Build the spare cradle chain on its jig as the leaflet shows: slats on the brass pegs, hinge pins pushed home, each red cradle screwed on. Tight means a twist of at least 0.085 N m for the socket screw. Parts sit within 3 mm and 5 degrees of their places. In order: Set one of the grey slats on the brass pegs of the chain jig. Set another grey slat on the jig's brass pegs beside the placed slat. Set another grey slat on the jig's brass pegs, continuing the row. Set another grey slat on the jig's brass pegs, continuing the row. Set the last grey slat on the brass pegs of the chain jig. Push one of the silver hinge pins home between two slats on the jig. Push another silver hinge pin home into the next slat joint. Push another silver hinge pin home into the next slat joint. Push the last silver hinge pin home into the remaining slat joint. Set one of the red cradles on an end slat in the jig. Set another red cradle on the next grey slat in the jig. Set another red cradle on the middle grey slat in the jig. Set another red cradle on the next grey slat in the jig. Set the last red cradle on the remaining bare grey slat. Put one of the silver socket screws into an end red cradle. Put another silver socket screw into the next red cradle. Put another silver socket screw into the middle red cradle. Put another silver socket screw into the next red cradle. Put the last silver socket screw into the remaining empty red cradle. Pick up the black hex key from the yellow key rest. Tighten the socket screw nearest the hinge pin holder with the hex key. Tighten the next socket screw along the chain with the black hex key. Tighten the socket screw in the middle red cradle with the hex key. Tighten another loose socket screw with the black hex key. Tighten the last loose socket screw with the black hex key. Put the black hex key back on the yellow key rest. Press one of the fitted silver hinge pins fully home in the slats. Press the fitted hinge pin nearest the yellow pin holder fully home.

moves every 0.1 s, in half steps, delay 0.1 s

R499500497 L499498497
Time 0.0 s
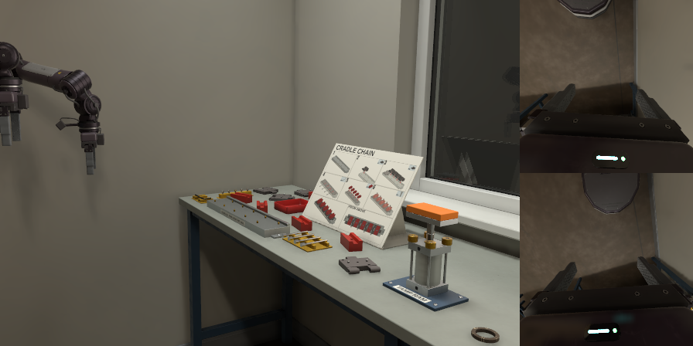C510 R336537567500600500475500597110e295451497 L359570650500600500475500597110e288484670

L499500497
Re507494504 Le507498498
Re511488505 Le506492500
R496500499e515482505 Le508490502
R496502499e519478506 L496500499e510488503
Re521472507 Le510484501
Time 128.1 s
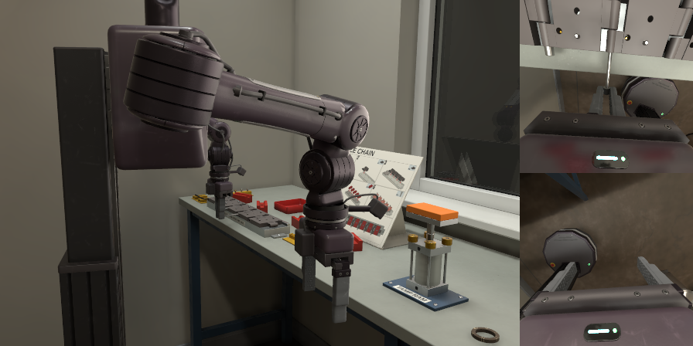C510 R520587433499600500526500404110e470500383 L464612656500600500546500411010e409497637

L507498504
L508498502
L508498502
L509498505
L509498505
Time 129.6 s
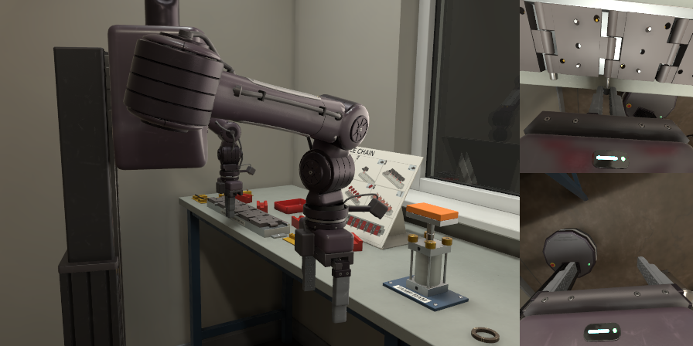C510 R520587433499600500526500404110e470500383 L473612660500600500546500411010e416497640

L508498502
L509498505
L509498505
L507498504
L508498502
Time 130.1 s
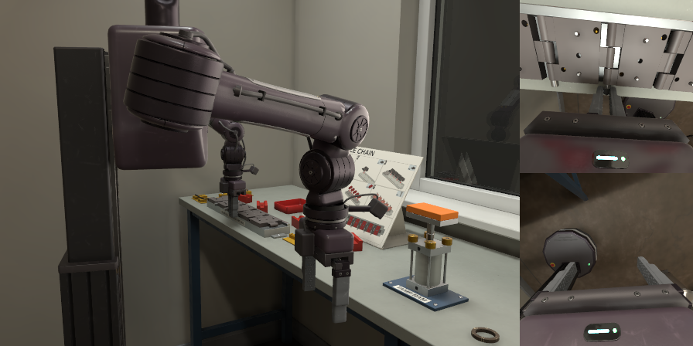C510 R520587433499600500526500404110e470500383 L475612661500600500546500411010e419498641

L508498502
L507498504
L506498502
hold
hold
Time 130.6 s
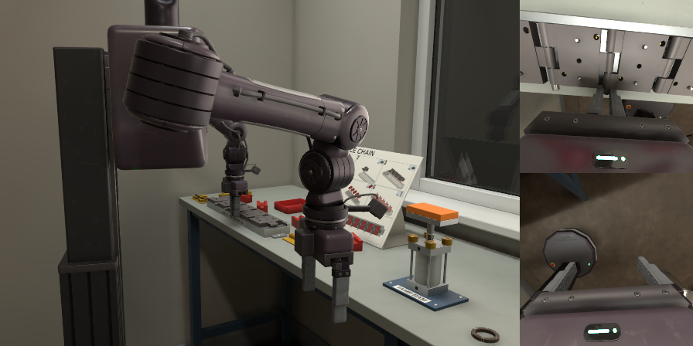C510 R520587433499600500526500404110e470500383 L477612662500600500546500411010e421498641

L500498500500500500500
hold
hold
hold
L498498499
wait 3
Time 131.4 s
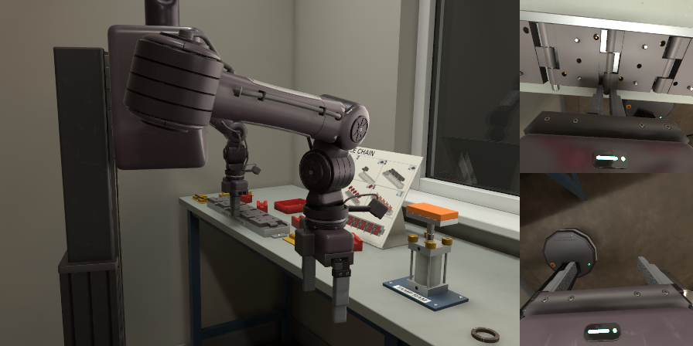C510 R520587433499600500526500404110e470500383 L477612662499600500546500411010e421498641

L499498497500500500516
hold
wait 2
L498498499
L500494500
L502486501501500498500
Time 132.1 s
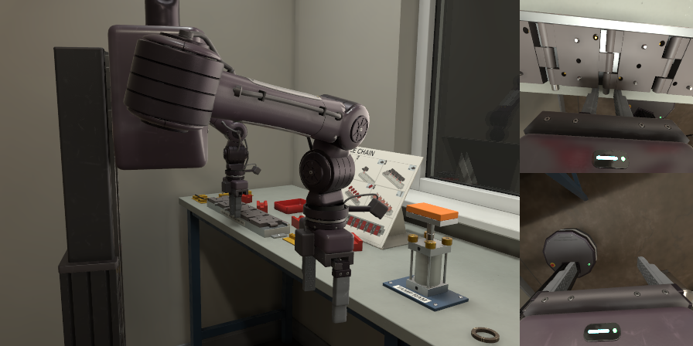C510 R520587433499600500526500404110e470500383 L477612662499600500546500411026e421498641

L502476501
L501468498
L504466487
L513472473
L526480456
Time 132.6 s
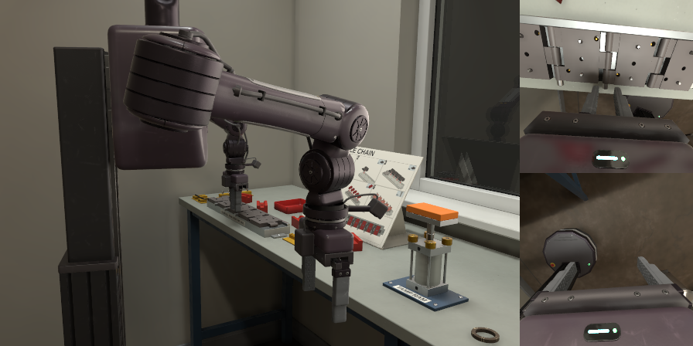C510 R520587433499600500526500404110e470500383 L477606661500600500546500411026e417497640

L540488439
L548496427
L552498420
L555498419
L554498421
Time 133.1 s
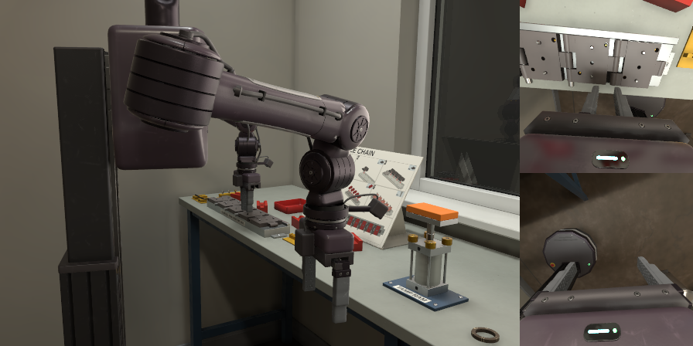C510 R520587433499600500526500404110e470500383 L489603644500600500546500411026e424498642

L554500421
L555500419
L557498419e579502502
L557498419e583500497
L556498421501500498500e583506490
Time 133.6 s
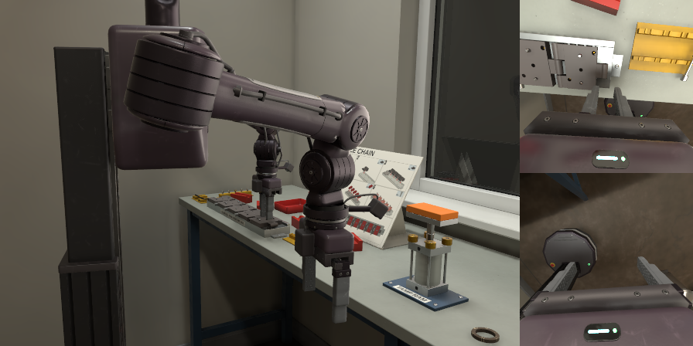C510 R520587433499600500526500404110e470500383 L503603624500600500546500411026e442499643

L552500420e584506484
L552500422
L552502426
L549508429
L545512437
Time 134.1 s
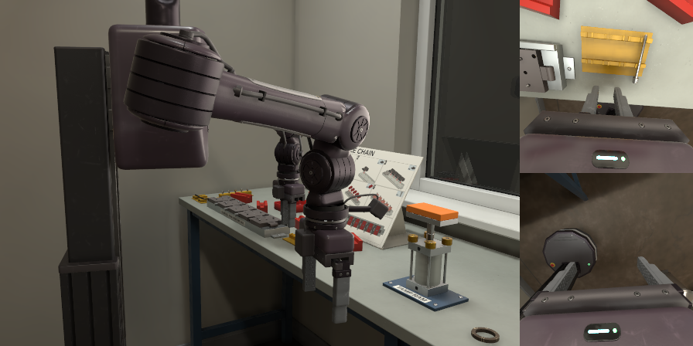C510 R520587433499600500526500404110e470500383 L518603603501600501546500411026e465501638

L532516451
L517518472
L506514487
hold
hold
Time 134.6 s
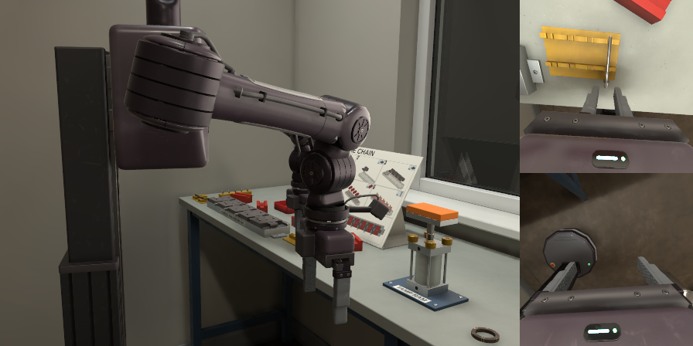C510 R520587433499600500526500404110e470500383 L528608589501600501546500411026e478505632

hold
hold
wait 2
L497500503
hold
hold
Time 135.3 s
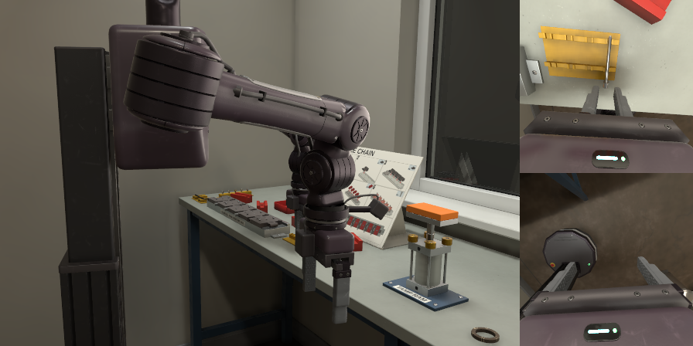C510 R520587433499600500526500404110e470500383 L528608589501600500546500411026e477505632

L497500501
L496506501
L494516500499500502500
L494522500
L496524499
L498522499
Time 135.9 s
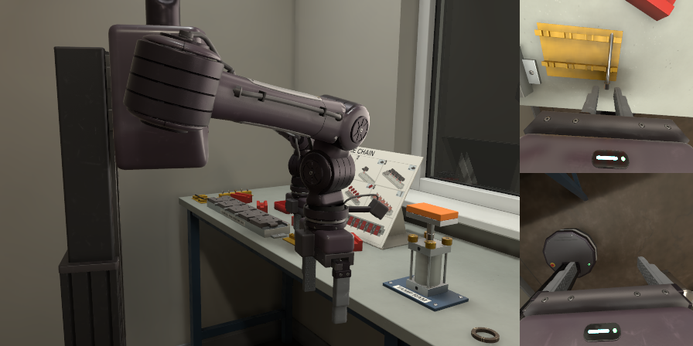C510 R520587433499600500526500404110e470500383 L527611589500600500546500411026e478506632

L496520501
hold
L497502501
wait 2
L497500501500500500474
hold
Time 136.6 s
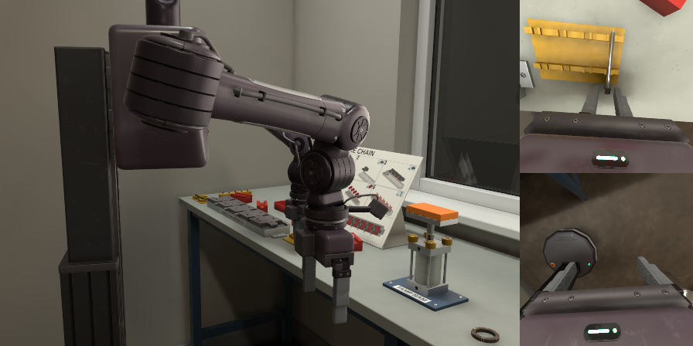C510 R520587433499600500526500404110e470500383 L527615589500600500546500411026e478508631

hold
L498498499
hold
hold
L500490500
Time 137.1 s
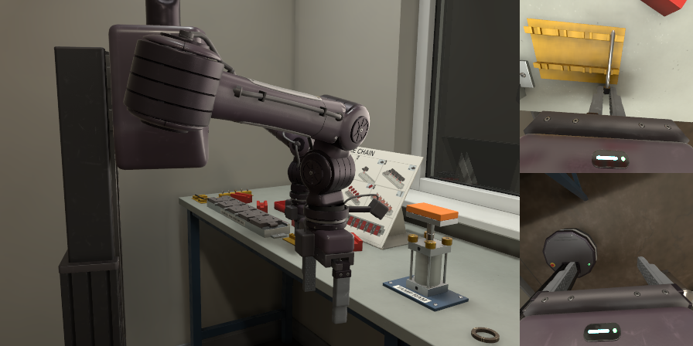C510 R520587433499600500526500404110e470500383 L527615589500600500546500411010e479508631

L500476500
L494462506
L483454516e481476515
L468458528e463474524
L453468542e444478531
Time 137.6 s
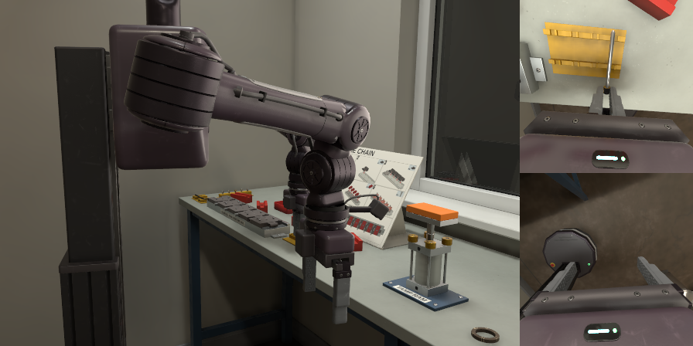C510 R520587433499600500526500404110e470500383 L525607591500600500546500411010e476505633

L441480555
L432490563
L427494567
L424498570
L421500572
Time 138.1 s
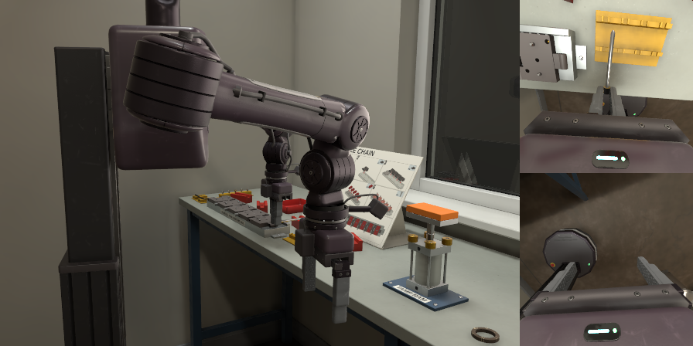C510 R520587433499600500526500404110e470500383 L507603608500600500546500411010e454501642

L421500572
L423500572
L424500570
L427502565
L433506561
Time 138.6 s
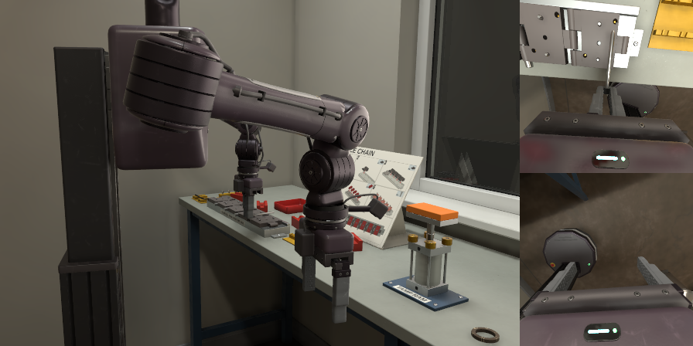C510 R520587433499600500526500404110e470500383 L486603628500600500546500411010e426498642

L447510548
L465514531e469500490
L483512516
L494504505
hold
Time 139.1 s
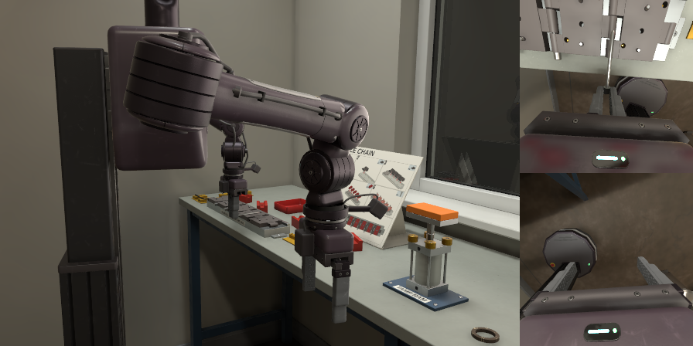C510 R520587433499600500526500404110e470500383 L476606637500600500546500411010e414497639

hold
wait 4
L501498498
hold
L499500497
hold
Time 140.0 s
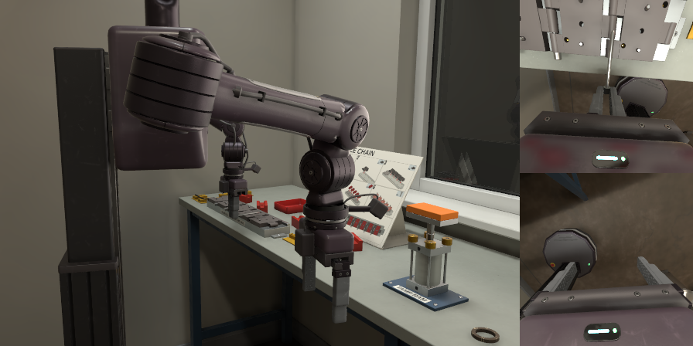C510 R520587433499600500526500404110e470500383 L476606637500600500546500411010e414497639

L496500499
L485500493
L475504486
L466508481
L462510482
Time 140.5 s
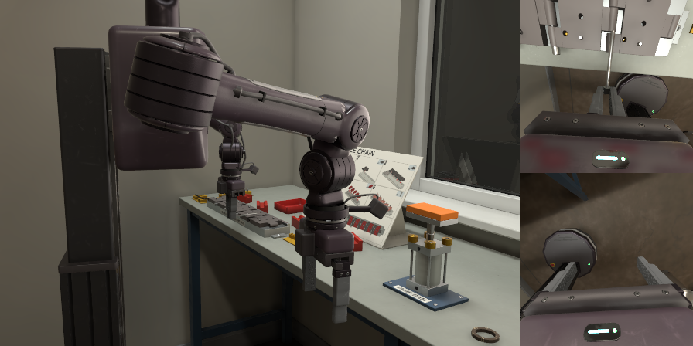C510 R520587433499600500526500404110e470500383 L474607636500600500546500411010e412497638

L467512484
L478514489
L489514495
L496512499
hold
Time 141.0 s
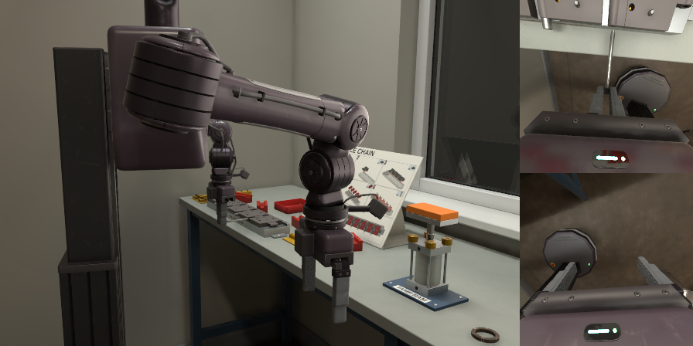C510 R520587433499600500526500404110e470500383 L467611632500600500546500411010e409495637

hold
hold
L500498500
L504498501501498498500
L506498502
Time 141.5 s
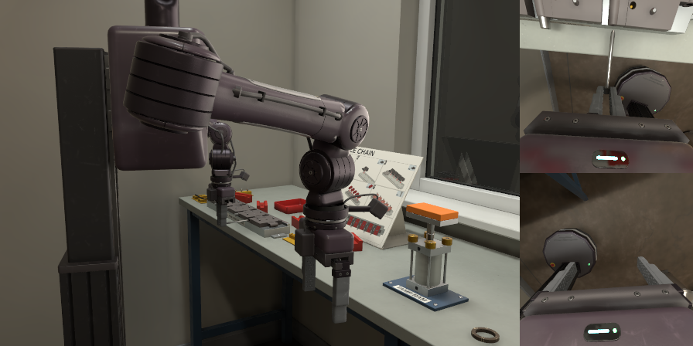C510 R520587433499600500526500404110e470500383 L467612632500600500546500411010e409495637

L505498504
L507498504
L507500504
L507500504
L507498504
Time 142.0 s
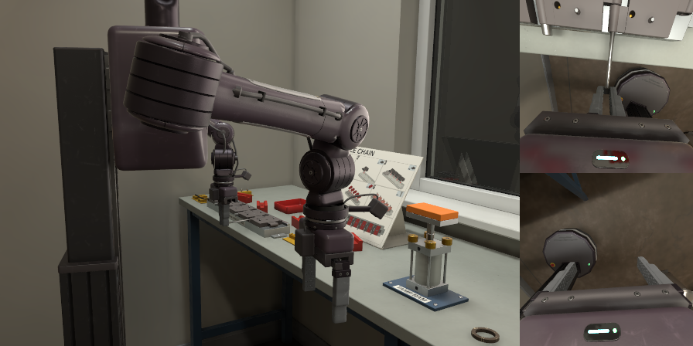C510 R520587433499600500526500404110e470500383 L469612633500600500547500412010e411496638

L508498502
L508498502
L507498504
L509498505
L509498505
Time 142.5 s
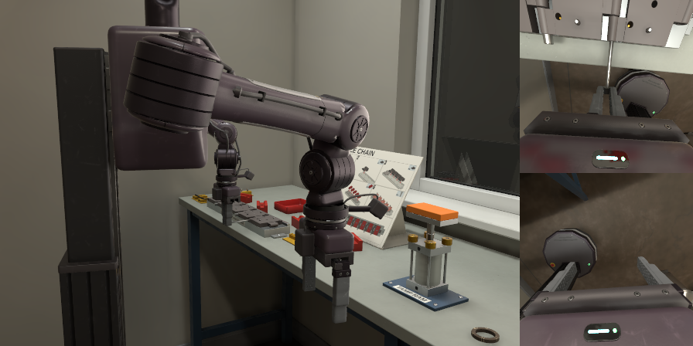C510 R520587433499600500526500404110e470500383 L471612635500600500547500412010e413496639

L509498505
L509498505
L509498505
L509498505
L507498504
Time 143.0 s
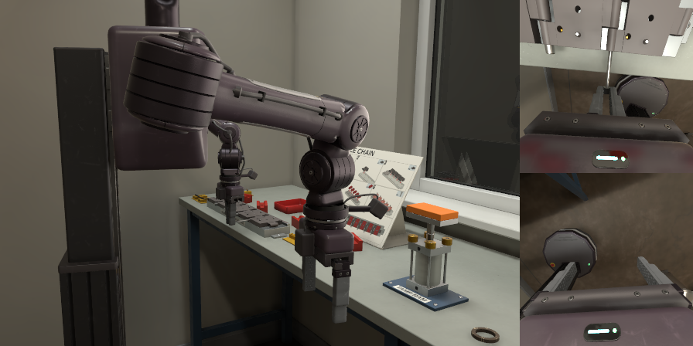C510 R520587433499600500526500404110e470500383 L474612636500600500547500412010e415497639

L508498502
L508498502
L509498505
L509498505
L509498505
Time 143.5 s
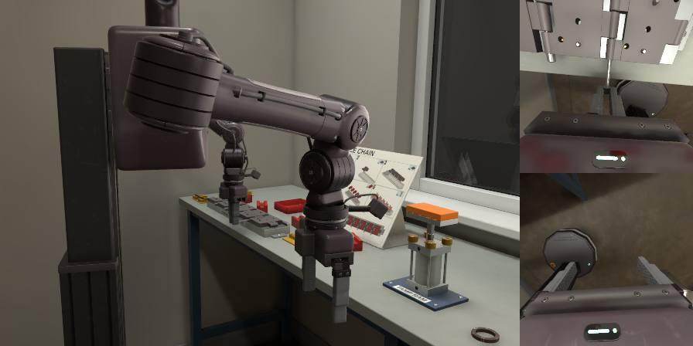C510 R520587433499600500526500404110e470500383 L477611637500600500547500412010e417497640

L507498504
L507498504
L509498505
L509498505
L510498503
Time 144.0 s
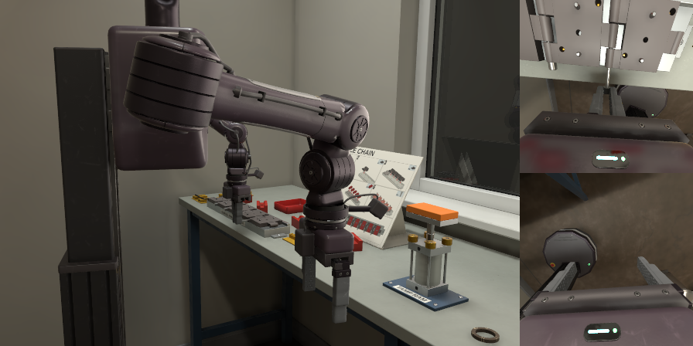C510 R520587433499600500526500404110e470500383 L479611639500600500547500412010e420498641

L510498503
L509498505
L509498505
L507498504
L507498504
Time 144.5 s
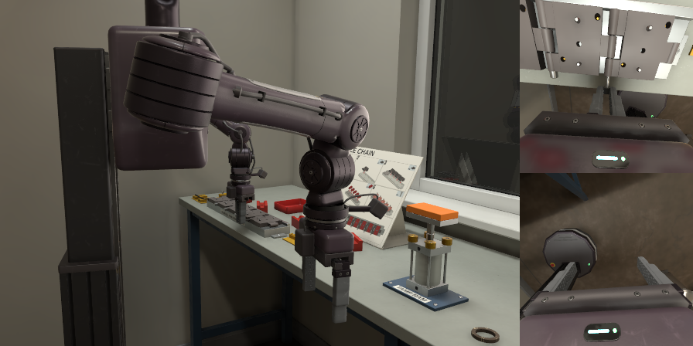C510 R520587433499600500526500404110e470500383 L482612640500600500547500412010e422498641

L507498504
L507498504
L509498505
L510498503
L508498502
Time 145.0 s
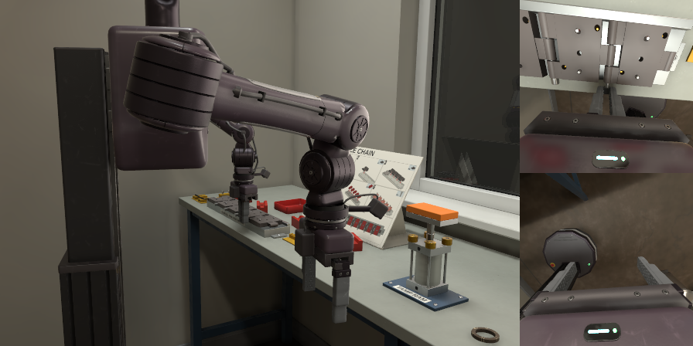C510 R520587433499600500526500404110e470500383 L485612642500600500547500412010e425498642

L507498504
L509498505
L508498502
hold
hold
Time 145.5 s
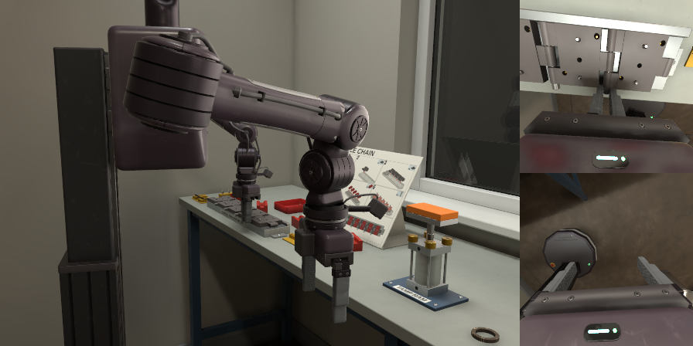C510 R520587433499600500526500404110e470500383 L487612643500600500547500412010e427499642

hold
L500498500500500500500
hold
hold
hold
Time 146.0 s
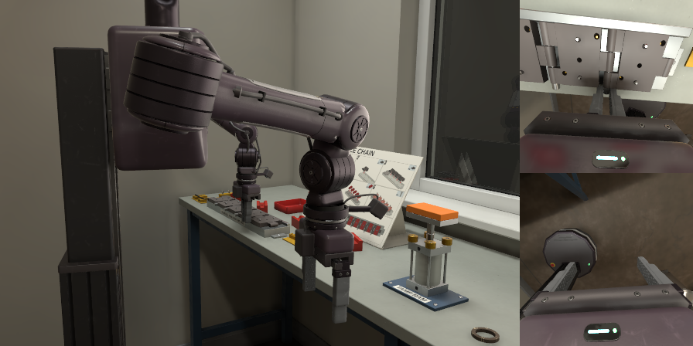C510 R520587433499600500526500404110e470500383 L487612643499600500547500412010e427499642

L498498499
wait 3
L498498499500500500540
L498498499500500500540
L498498499500500500540
L498498499500500500540
L498498499500500500540
L498500499500500500534
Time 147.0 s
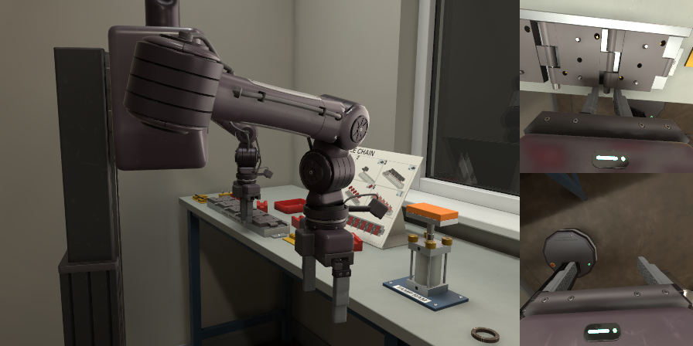C510 R520587433499600500526500404110e470500383 L487611643499600500547500412033e427499642

hold
hold
hold
hold
hold
